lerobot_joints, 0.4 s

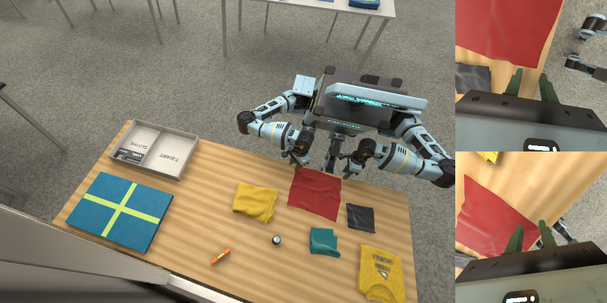R joints 118 47 -73 128 91 -102 122, 419 -185 94, 7 1 -100, -66 -75 -5, 33. L joints 131 30 -91 133 88 -87 13, 370 81 69, 14 -4 -99, -99 0 -14, 35. Torso joints 312. Base. Camera 1070 -310 1136, -51 -19 -84, -32 95 -2
{"right_j1.pos": 117.9, "right_j2.pos": 47.2, "right_j3.pos": -72.7, "right_j4.pos": 127.8, "right_j5.pos": 91.4, "right_j6.pos": -101.6, "right_j7.pos": 121.6, "right_grip.pos": 30, "left_j1.pos": 131.0, "left_j2.pos": 30.4, "left_j3.pos": -91.2, "left_j4.pos": 133.4, "left_j5.pos": 88.1, "left_j6.pos": -87.3, "left_j7.pos": 13.0, "left_grip.pos": 32, "t1.pos": 311.5, "forward.pos": 0.0, "left.pos": 0.0, "turn_left.pos": 0.0}

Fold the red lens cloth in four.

{"right_j1.pos": 118.4, "right_j2.pos": 47.0, "right_j3.pos": -72.2, "right_j4.pos": 127.4, "right_j5.pos": 92.1, "right_j6.pos": -102.0, "right_j7.pos": 120.0, "right_grip.pos": 30, "left_j1.pos": 131.4, "left_j2.pos": 30.6, "left_j3.pos": -90.5, "left_j4.pos": 133.2, "left_j5.pos": 89.4, "left_j6.pos": -87.5, "left_j7.pos": 12.4, "left_grip.pos": 35, "t1.pos": 311.5, "forward.pos": 0.0, "left.pos": -0.1, "turn_left.pos": 0.0}
